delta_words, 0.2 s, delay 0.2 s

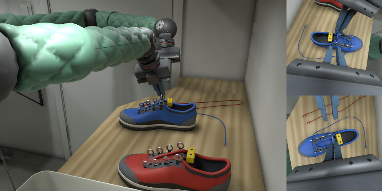R 58 323 809, 30 89 34, 95 -24 -20, 4. L 78 304 891, -5 79 -61, -97 10 21, 14. Base. Camera 467, 0 38 92, 100 1 0

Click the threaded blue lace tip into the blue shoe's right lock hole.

R right 18 down 9 away 11 tipaway 22 ccw 2 tipleft 1 close 4 L right 6 up 5 near 20 tipnear 2 cw 2 tipright 2 B500500500
